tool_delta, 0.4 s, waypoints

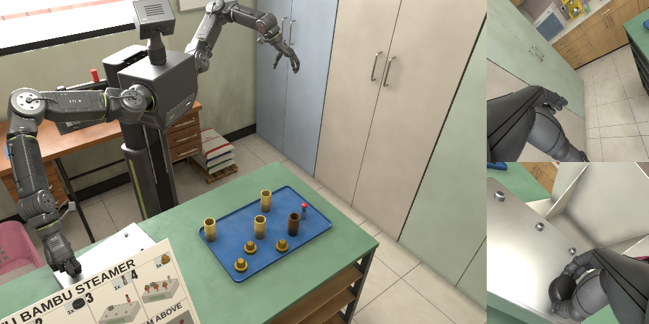R -496 839 598, -1 100 1, 60 1 -80, 31, tips 13 17 104, 21 60 105, 5 61 105, -8 34 53, -18 33 48. L 170 634 1459, 0 100 0, -89 0 45, 81, tips 13 10 103, 18 -89 104, 3 -90 105, -11 -90 102, -24 -88 86. Base. Camera 929, -1 62 79, 100 2 0

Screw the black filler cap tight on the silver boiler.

R500501499499500527485t503533488i497480494m499479492r500500497l500500497 L500499500
